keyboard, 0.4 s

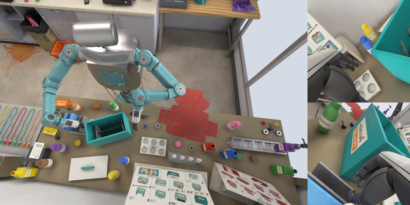R -580 1075 246, 0 100 0, 99 0 -13, 16, tips 15 31 124, 21 62 125, 4 62 125. L -126 970 258, 0 100 0, 12 0 99, 96, tips 15 12 123, 21 -106 124, 4 -106 125. Base. Camera 1205, -1 93 38, 100 1 0

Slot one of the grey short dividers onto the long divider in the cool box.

R> f12
